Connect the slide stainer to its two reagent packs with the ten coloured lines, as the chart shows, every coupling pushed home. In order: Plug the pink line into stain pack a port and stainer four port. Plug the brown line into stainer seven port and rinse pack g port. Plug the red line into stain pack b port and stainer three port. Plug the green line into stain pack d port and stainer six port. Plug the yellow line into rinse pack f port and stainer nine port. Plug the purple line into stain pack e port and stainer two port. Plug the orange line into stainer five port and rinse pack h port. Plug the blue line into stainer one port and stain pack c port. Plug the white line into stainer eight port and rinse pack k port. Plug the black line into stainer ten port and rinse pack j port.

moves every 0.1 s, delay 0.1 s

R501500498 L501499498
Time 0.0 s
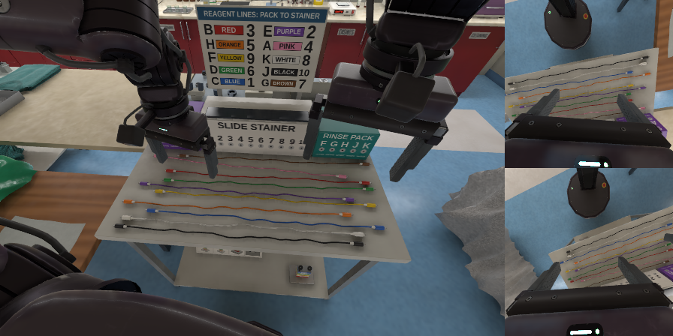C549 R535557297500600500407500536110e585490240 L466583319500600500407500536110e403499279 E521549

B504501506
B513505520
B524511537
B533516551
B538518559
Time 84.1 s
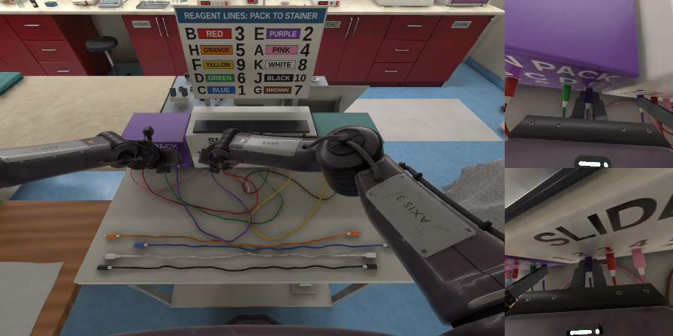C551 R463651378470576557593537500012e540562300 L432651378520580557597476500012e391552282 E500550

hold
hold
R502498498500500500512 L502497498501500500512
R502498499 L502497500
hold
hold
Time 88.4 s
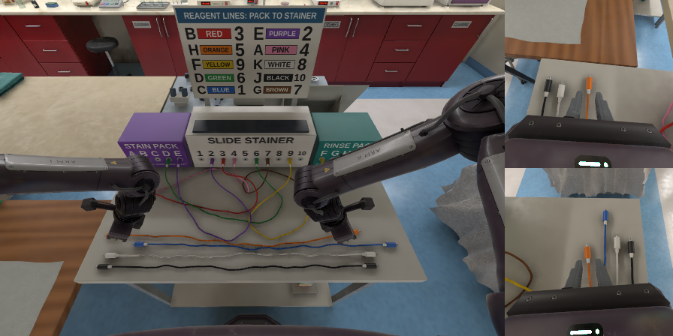C551 R573655312557582508514500401024e579542299 L397655313443582500499500600024e392549284 E500550

R518510503 L482509499
R514512502 L486511499
R508512500 L492511499
R504509500 L498509499
R501505499 L500505499
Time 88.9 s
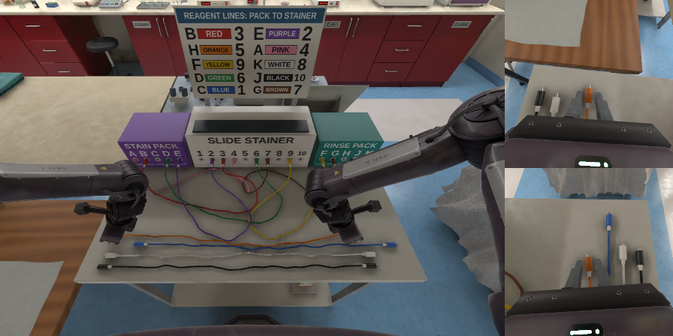C551 R580661313557582507514500401024e583544298 L390661313442582499498500600024e389551281 E500550

R500502499 L501502499
hold
hold
R501499499500500500476 L501498499500499500476
hold
L500499499500500500500
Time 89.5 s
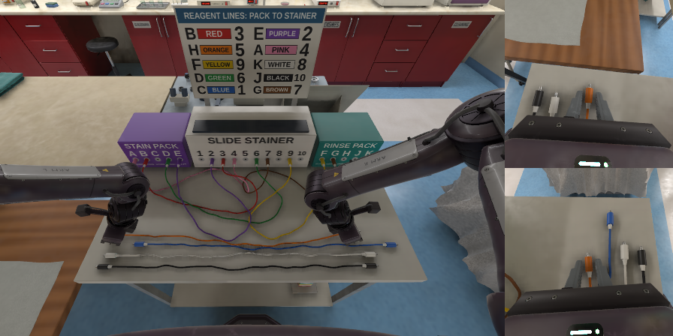C551 R580662314557582508514500401024e583546298 L390662312443582499498500600024e390552282 E500550

hold
hold
L501499499
hold
hold
hold
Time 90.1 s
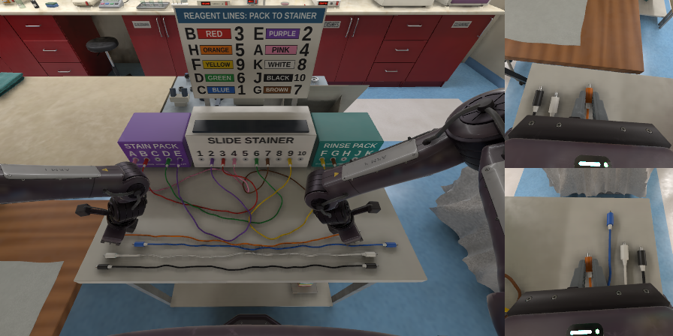C551 R580662313557582508514500401012e583546298 L390662312443582499498500600012e390552282 E500550

hold
hold
R499500499
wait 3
R500496501500499500500 L501494503500501500500
R499490505500497500500 L503487508500503500500
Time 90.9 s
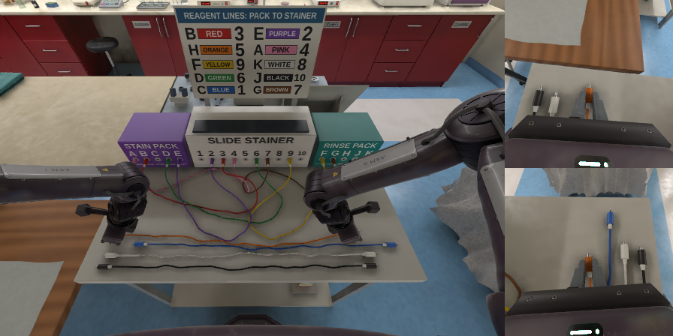C551 R580662314557582508514500401012e583546298 L390662313443582499498500600012e390552282 E500550

R498482512500494500500e499495500 L508479516500505500500e505488505
R498478517500490500500e501480498 L513473526500509500500e510486508
R500480521500485501500e504480496 L521475537500515500500e513488511
R500485523500481501500e515492492 L528480545501519500500e518490517
R502489525501480500500e524502489 L534483547501521500500e522491519
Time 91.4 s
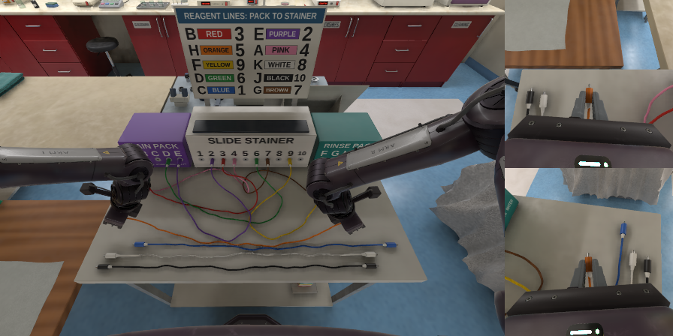C551 R579653321555582516530499404012e584538297 L396651325444582508514500599012e393546284 E500550

R503491526501480500500e527505487 L539485544500521500500
R503491526501479500500e528506485 L545488538501520500500
R502490525500479500500e529505482 L549491531501519500500
R502491524500479500500e530507479 L552494525501522500500
R502492523501479500500e529509478 L554496521501525499500
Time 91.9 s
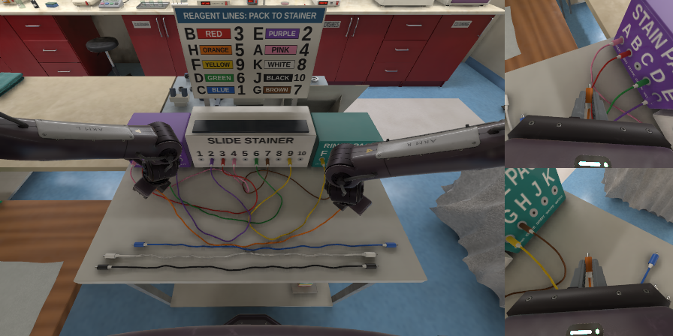C551 R580648336544582536564499423012e599540289 L418644347451582529550500587012e405542293 E500550

R501492522501479500500e528511476 L556498517500526499500
R501493521500479501500e526511477 L558499514500525499500
R504495524500479501500e522510477 L559500512501523499500e518509509
R507496527500479500500e518511479 L560501510501522499500e519512508
R509499527500479500500e514512483 L559502510500522500500
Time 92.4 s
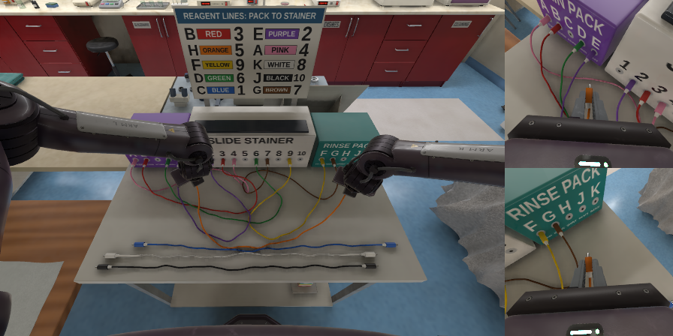C551 R581644350527582550589500454012e613545276 L450644358470582549584499554012e416542299 E500550

R510501526501479501500e510507488 L559501510500522500500
R510503523501479501500e505502494 L560501509501522499500
R507505520500481500500e501506499 L558502508501521499500
R504507519500487500500e496509506 L548504512500518499500
R502509517500493500500e492508512 L535508516500514499500
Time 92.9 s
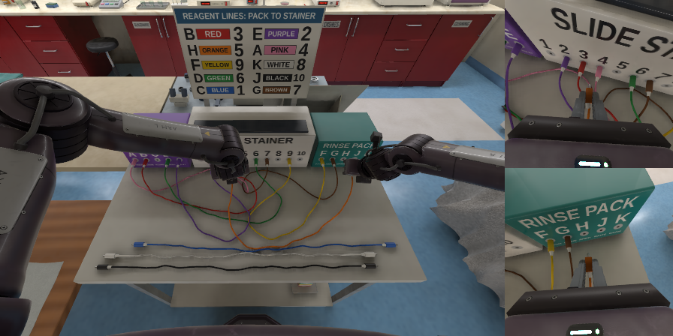C551 R586646364506582557600500490012e618549269 L484645363492582557599499515012e431544303 E500550

R499508516501496500500 L517511518500509499500
R499507513501497500500 L503511517500504499500
R499505508500498500500 L498507512500502499500
R499503504 L498504505
L499501501
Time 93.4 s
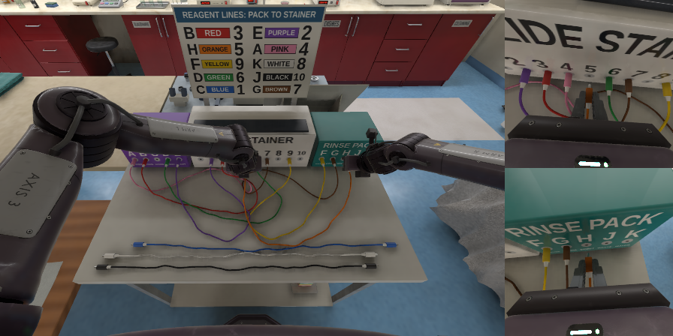C551 R588650372500582557600500499012e615551273 L494650372502582557600498500012e437548303 E500550

hold
hold
hold
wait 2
R498498499 L497499499
L496499499
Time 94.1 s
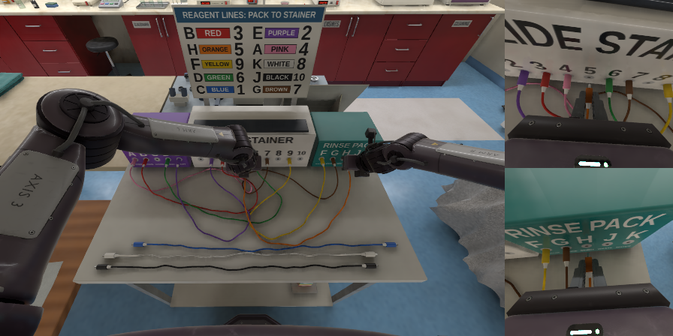C551 R588650372500582557600500499012e614552274 L494651373502582557600498500012e438549304 E500550

R498498499
hold
hold
hold
R499499504 L499500504
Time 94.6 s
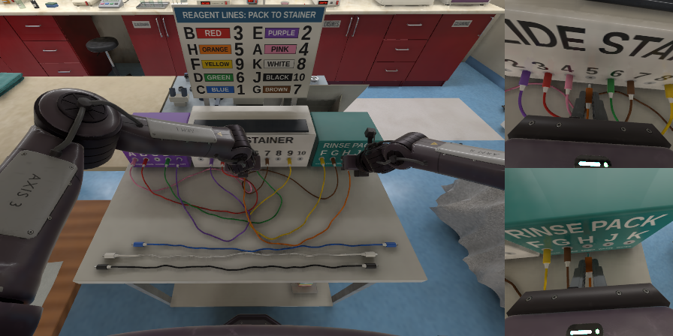C551 R587650373500582557600500499012e614552274 L493651373502582557600498500012e437549304 E500550

R498499509 L499500510
R497499510 L499500510
R498499508 L499499508
R499498507 L498498507501500500500
R498497510501499500500 L498498511
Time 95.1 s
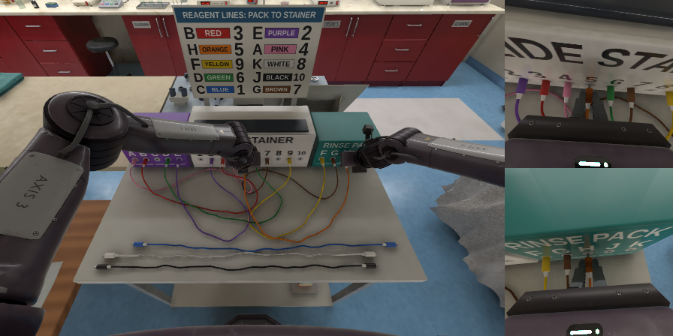C551 R587651377501582557600500499012e611552278 L493651377502583556600498500012e439550304 E500550

R498497514 L498497514
R497497517 L498497517
L498497517
R498497512 L498499512
R498497505 L498498506
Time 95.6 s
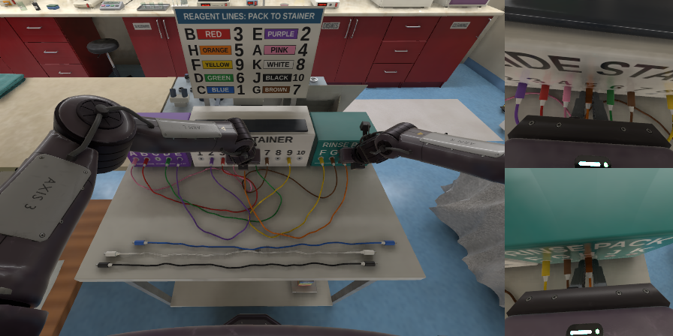C550 R587651381501583555600499499012e608553283 L493651381502583555600498499012e441552306 E500550

R498498500 L498499501
R498498497 L498499498
R498498495 L499499496
hold
hold
